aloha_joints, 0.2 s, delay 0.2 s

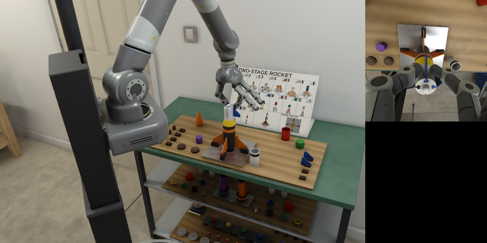R joints -17 31 7 115 -23 39 73, 519 179 243, 4 -5 -100, 65 -76 6, 12, tips 0 -19 175, 30 122 159, 0 17 178, -30 123 159. Torso joints 907. Base. Camera -65 -970 912, 26 83 -50, 94 -34 -9
[-0.302, 0.548, 0.126, 2.001, -0.409, 0.689, 1.282, 0.08, 0.000, -0.019, 0.175, 0.030, 0.122, 0.159, 0.000, 0.017, 0.178, -0.030, 0.123, 0.159, 0.907, 0.000, 0.000, 0.000]

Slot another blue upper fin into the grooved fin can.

[-0.256, 0.483, 0.102, 1.941, -0.377, 0.838, 1.257, 0.08, 0.000, -0.019, 0.175, 0.030, 0.124, 0.157, 0.000, 0.017, 0.178, -0.030, 0.124, 0.157, 0.907, 0.000, 0.000, 0.000]
